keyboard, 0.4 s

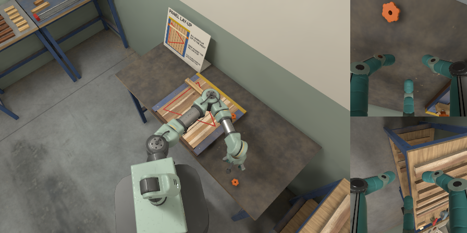R 427 1184 -62, 40 91 5, 91 -41 5, 52, tips 0 -34 146, 29 17 146, -30 17 146. L 237 1199 354, 14 99 3, -99 14 3, 53, tips 0 34 147, 30 -17 147, -30 -17 147. Base. Camera 2163, -7 88 47, 100 8 0

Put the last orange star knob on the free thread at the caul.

R> a11 r3 s54 k13 q26 l11 L> a1 f43 s67 k1 q8 j6
